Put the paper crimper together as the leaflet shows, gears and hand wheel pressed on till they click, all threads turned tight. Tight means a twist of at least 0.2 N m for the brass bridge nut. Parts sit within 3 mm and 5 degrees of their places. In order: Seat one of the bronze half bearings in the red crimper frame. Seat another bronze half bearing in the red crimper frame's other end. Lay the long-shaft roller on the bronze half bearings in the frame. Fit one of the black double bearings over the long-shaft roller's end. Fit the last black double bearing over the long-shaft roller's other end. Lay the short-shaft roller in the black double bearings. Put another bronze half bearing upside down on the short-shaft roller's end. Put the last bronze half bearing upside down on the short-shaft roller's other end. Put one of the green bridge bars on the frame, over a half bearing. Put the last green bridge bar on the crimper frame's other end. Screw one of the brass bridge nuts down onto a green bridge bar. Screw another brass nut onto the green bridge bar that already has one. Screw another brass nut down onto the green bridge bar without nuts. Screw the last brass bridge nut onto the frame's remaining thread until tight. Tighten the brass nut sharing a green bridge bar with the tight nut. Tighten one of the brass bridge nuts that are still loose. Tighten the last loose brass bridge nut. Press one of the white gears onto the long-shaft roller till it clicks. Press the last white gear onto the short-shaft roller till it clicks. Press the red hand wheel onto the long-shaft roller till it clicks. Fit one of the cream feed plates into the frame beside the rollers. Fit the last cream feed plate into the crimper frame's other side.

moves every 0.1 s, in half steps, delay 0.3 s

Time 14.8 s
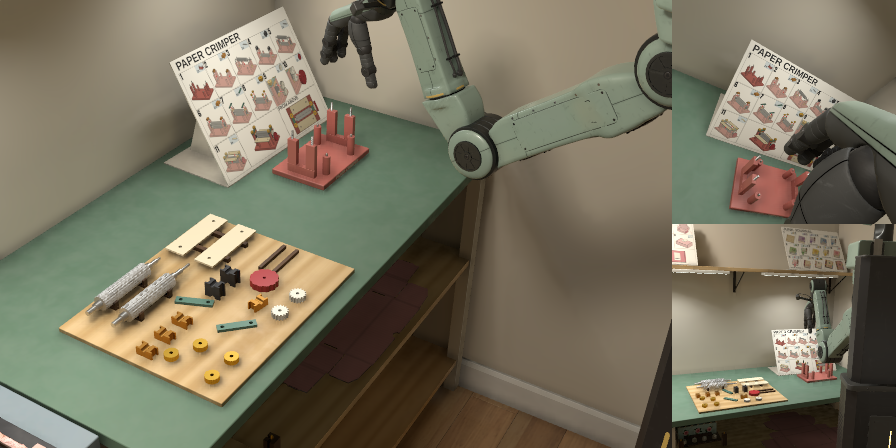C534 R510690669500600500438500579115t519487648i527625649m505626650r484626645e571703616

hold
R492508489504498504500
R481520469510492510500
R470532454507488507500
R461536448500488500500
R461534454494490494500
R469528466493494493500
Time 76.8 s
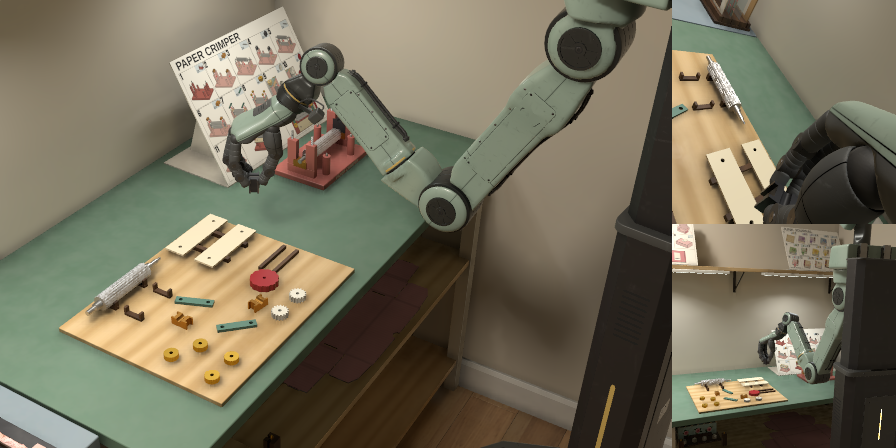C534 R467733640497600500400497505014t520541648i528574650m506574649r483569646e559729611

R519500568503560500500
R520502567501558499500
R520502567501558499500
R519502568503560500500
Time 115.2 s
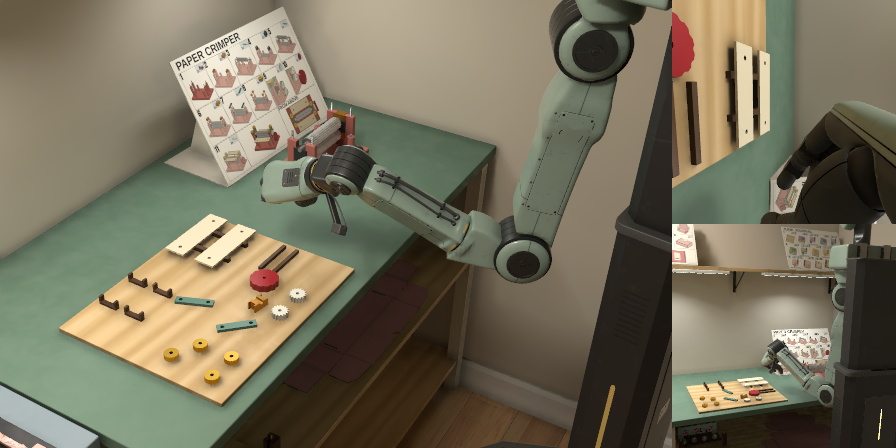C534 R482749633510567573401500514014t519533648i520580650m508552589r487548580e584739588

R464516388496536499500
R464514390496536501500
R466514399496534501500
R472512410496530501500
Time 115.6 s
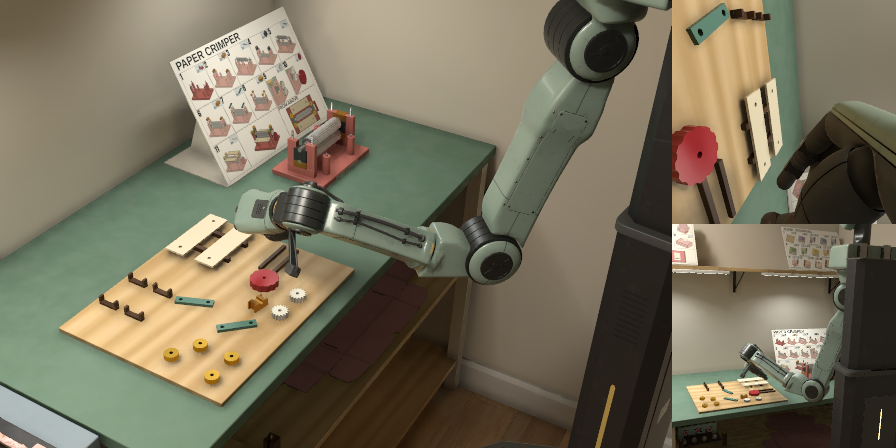C534 R475752609529569567408499540014t519533648i520580650m508552589r487548580e565733579

R480508430496522501500
R487506452497514500500
R493504476497508500500
hold
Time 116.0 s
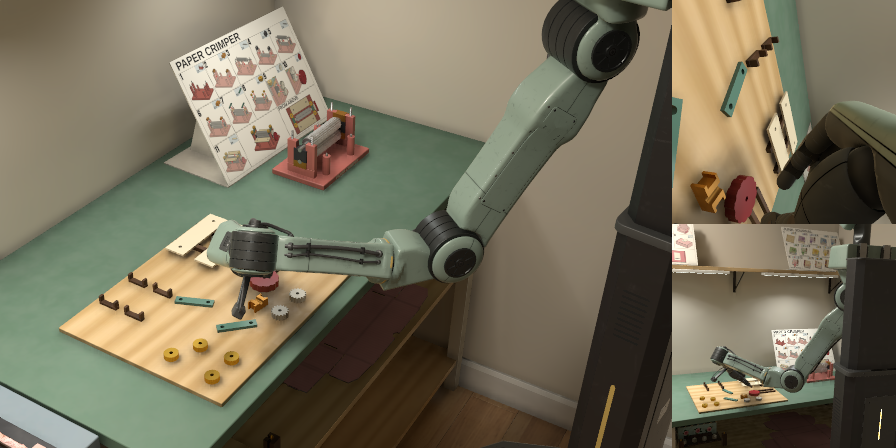C534 R469755587543570557421499561014t520533648i520580650m508552589r487548580e549723568

R499500501
hold
R500502500
R503516503
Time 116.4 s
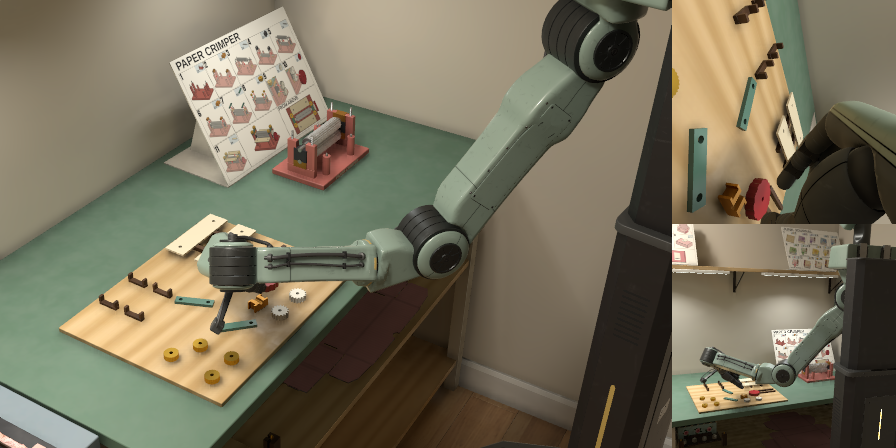C534 R468756582546571554424500565014t520533648i520580650m508552589r487548580e546721566

R504534507
R504546507
R503550506i500498500
R503542503t500504500i501495500
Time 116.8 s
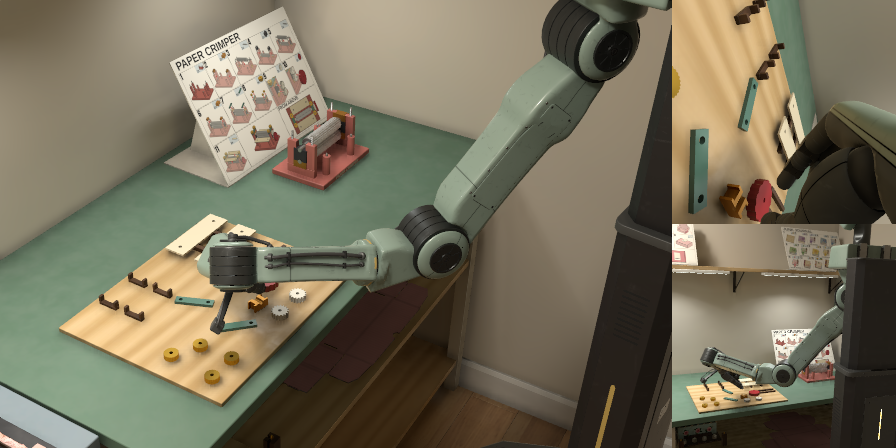C534 R468758582546571554424500565014t520533648i520580650m508552589r487548580e546722566

R501532501
R500516500i501495500
R500504500t500503500i500496500
R500500500
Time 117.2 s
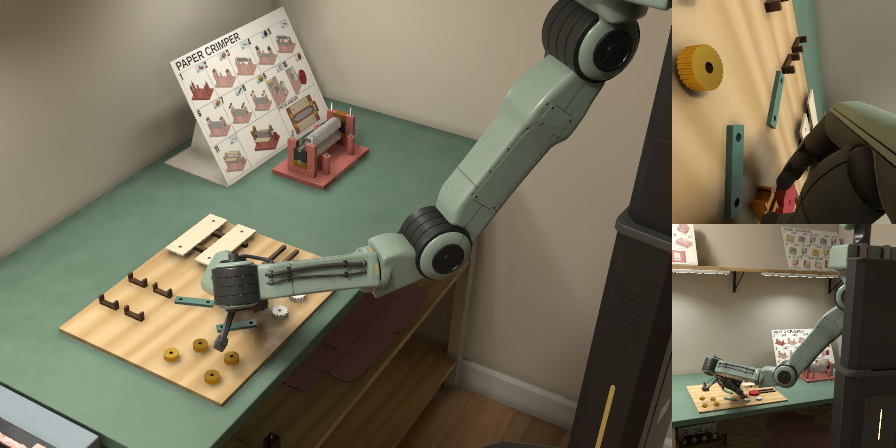C534 R468768584546571554424500565011t520535648i521577650m508552589r487548580e547722567

Rt500503500
Rt500503499i501495498r500500499
Rt501508498i502489497m500500497r500500497
Rt501513496i502485495m500500496r500500496
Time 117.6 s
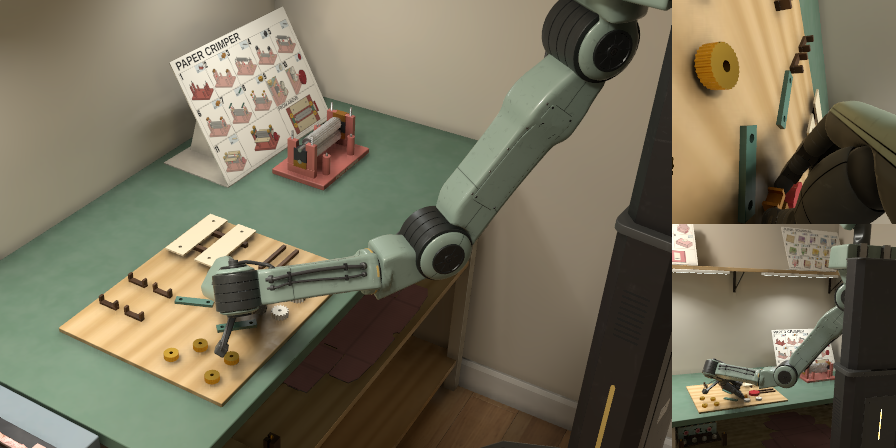C534 R468770584546571554424500565006t520538648i521573650m508552589r487548580e547722567

hold
R500496500t501515496m500500496r500500496
R500476500499500501500m500500496
R500454503494500503500t502514496m500500496r500500497
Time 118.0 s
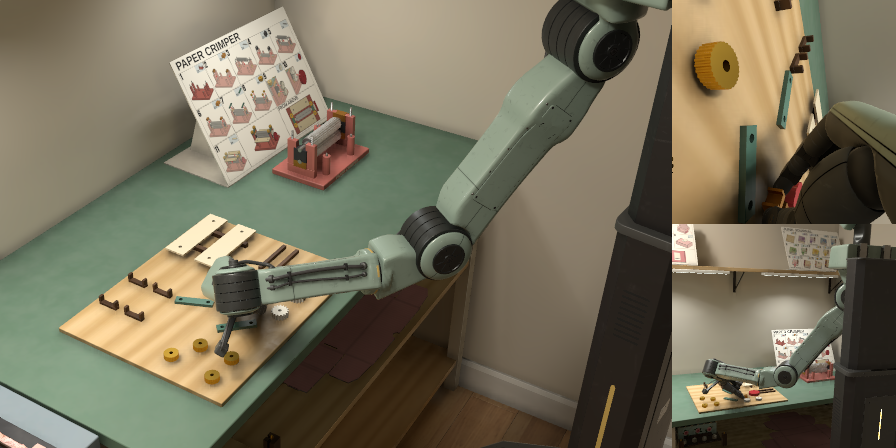C534 R468770584546571554424500565004t519538648i521571650m508553586r487548576e547722567

R497456511483500514500i502486496m500500496r500501497
R493474521470502526500
R491486528460502533500m500500496r500501497
R490492530457502536500t502512497i502487496r500501497
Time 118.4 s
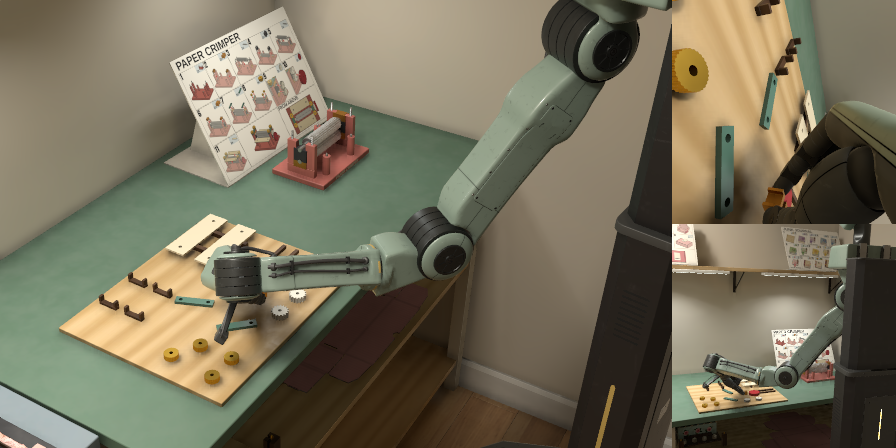C534 R468763584542577549424500565004t519539648i521571650m508553581r487549572e549724569

R490496530455502537500t502511497i502489496m500501497
R490498530455502537500t502510498i502490497m500501498r500501498
R491498531455500537500t501509498i501491497r500502499
R491500531454500539500i501492497
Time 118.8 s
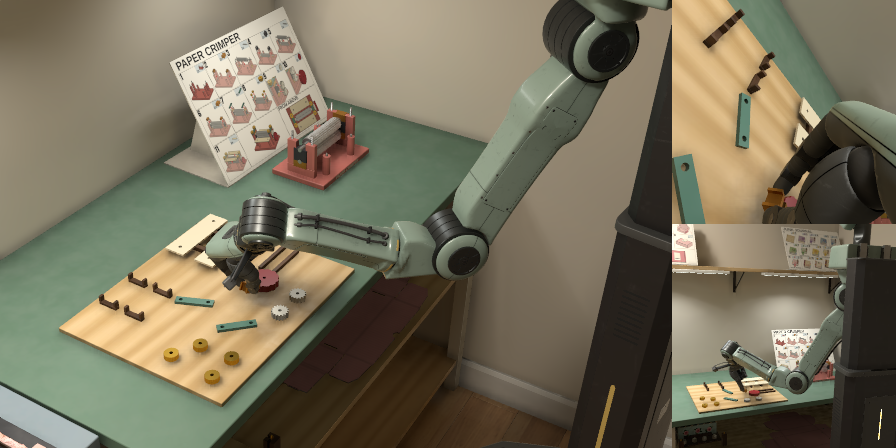C534 R464762589519596520424501565005t520538648i521571650m508553577r487550569e559731579

R491502531454502539500t501508498
R490504530455502540500i501493498
R490506530455502540500t501509497i501492497
R490510530454500539500t502511497i502490497
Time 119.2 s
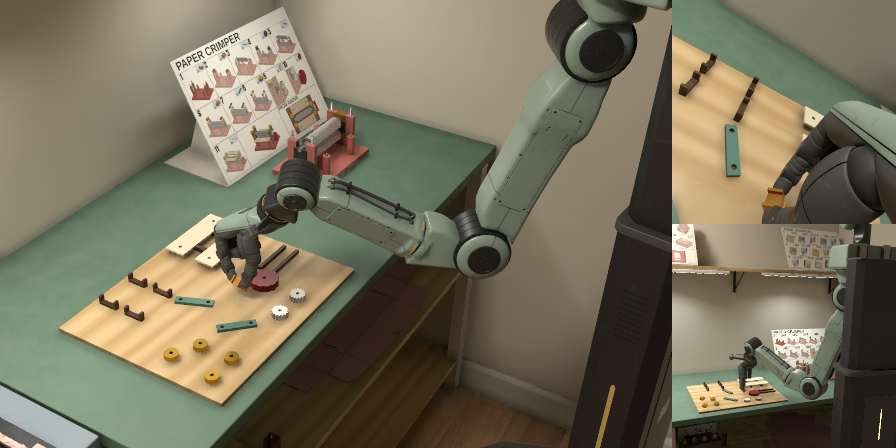C534 R461762594490598485424502565005t520538649i521571650m508554576r487552568e572736588

R490510527458500537500i502489497
R491512522464502532500t502513496i502487496
R494520517474502522500t502514496i502486496
R497528511487502513500
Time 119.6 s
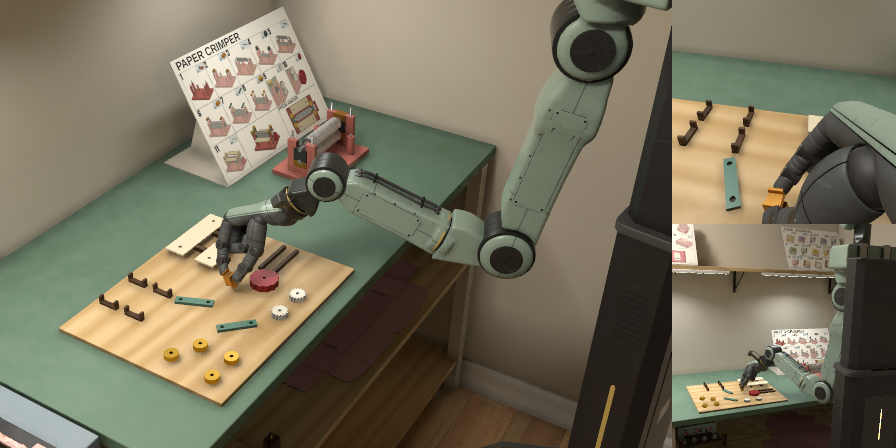C534 R457762599464582455424502565005t520539648i522571650m508554576r487552568e585739592

R499522504494502506500t501513496
Rt501512497i502487496
Rt501511497i501488496
Rt502510498i501489497
